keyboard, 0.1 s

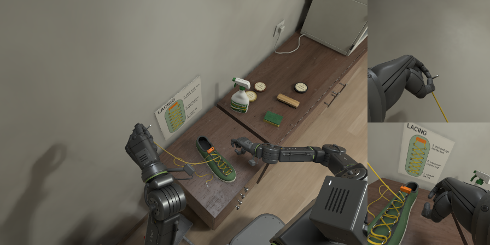R 134 1136 492, -51 86 6, -45 -32 83, 5, tips 14 27 90, 15 52 92, 6 36 63, -8 34 56, -18 32 50. L -166 561 311, -21 44 87, 44 84 -32, 0, tips 15 -32 91, 16 -43 92, 6 -37 55, -8 -35 48, -18 -35 44. Base. Camera 1295, -9 86 50, 99 10 0

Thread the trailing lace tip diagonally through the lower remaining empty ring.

L> a10 f19 s6 k2 q2 l1
